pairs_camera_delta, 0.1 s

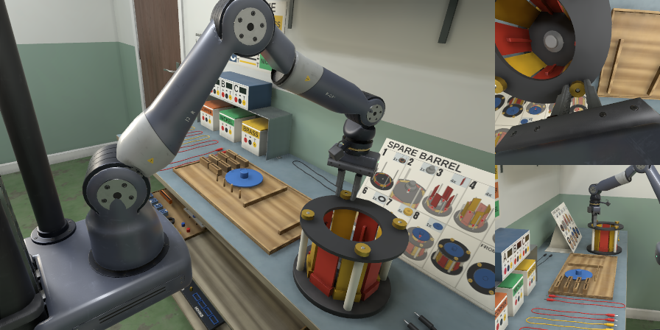R 255 72 803, -4 89 45, -85 -27 46, 27. Base. Camera 605, 4 -89 -45

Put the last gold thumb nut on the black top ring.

position x=-1 y=+0 z=+1 rotation rx=-0.5 ry=+19.4 rz=+9.3 grip=-26 | base forward=+0 left=+0 turn_left=+0.0
